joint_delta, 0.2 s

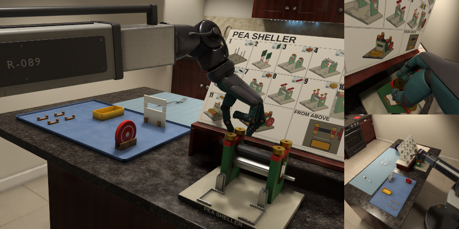R joints 6 96 102 -27 -70 50, 706 -140 143, 1 0 -100, 61 -79 0, 28, tips 16 26 122, 24 70 123, 6 68 123, -9 31 78, -18 32 70. Torso joints 702. Base. Camera 88 -541 381, 67 69 -29, 73 -68 7

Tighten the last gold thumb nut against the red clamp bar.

R500500500500500500493t499504500i500496500m500495500r500500500l501500500 B500500500
